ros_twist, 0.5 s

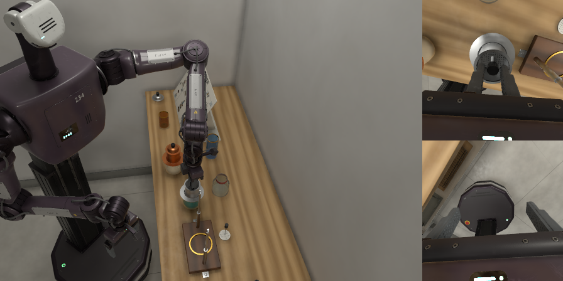R 365 -91 101, 0 0 -100, 0 -100 0, 110. L 430 233 152, 1 0 -100, 81 -58 1, 26. Base. Camera 868 -423 1211, -34 61 -72, 84 55 6

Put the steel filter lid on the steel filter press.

right_twist: {linear: {x: -0.001, y: 0.000, z: 0.000}, angular: {x: 0.00, y: 0.00, z: 0.00}}
right_gripper: {position: 0.110}
left_twist: {linear: {x: -0.052, y: 0.093, z: 0.042}, angular: {x: 0.03, y: 0.00, z: 0.21}}
left_gripper: {position: 0.036}
cmd_vel: {linear: {x: 0.000, y: 0.000}, angular: {z: 0.000}}
